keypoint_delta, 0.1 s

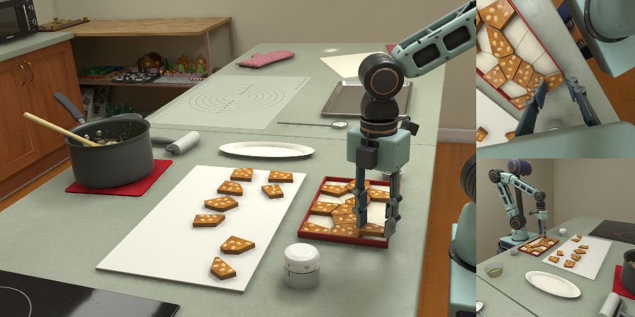R 219 522 875, 0 100 0, 75 1 -67, 46. Base. Camera 574, -3 39 92, 100 8 0

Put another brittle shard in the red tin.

R499502501505501495498499501 B500500500
